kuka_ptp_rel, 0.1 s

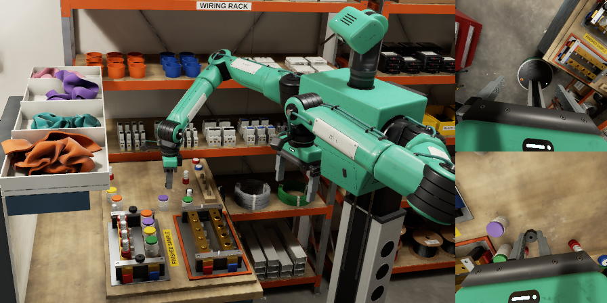R joints 78 89 -107 113 -103 63 52, 404 -515 81, 1 0 -100, -41 -91 -1, 25. L joints 105 43 -82 129 110 -97 88, 400 140 395, 0 0 -100, 0 -100 0, 110. Torso joints 770. Base. Camera 1224 999 1039, -52 -74 -43, -83 55 6

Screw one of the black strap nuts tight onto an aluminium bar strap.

R: PTP_REL {A1 0.31, A2 -0.82, A3 1.02, A4 1.80, A5 -0.18, A6 1.59, A7 -0.32}
R: GRIP(0.0)
L: PTP_REL {A1 -0.05, A2 -0.01, A3 -0.03, A4 -0.10, A5 -0.05, A6 0.00, A7 -0.10}
